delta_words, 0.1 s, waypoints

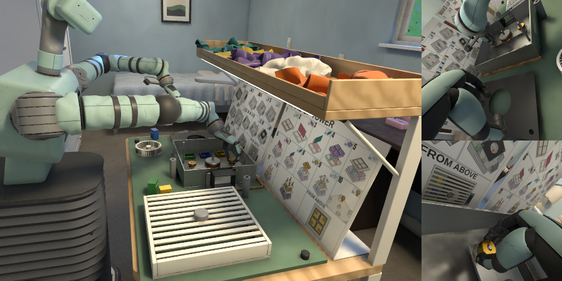R 100 471 1003, 14 98 -12, 75 -19 -64, 20, tips 13 23 104, 18 55 105, 4 56 105. L -146 375 1270, 1 100 0, -82 0 57, 19, tips 14 -17 90, 14 -61 92, 5 -36 62. Base. Camera 521, 2 37 93, 100 -4 0

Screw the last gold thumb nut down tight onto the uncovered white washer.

R left 1 up 1 ccw 4 close 15t500503500i500498500m500499500 L away 1 open 1t499500500i501500500m500500500 B500500500
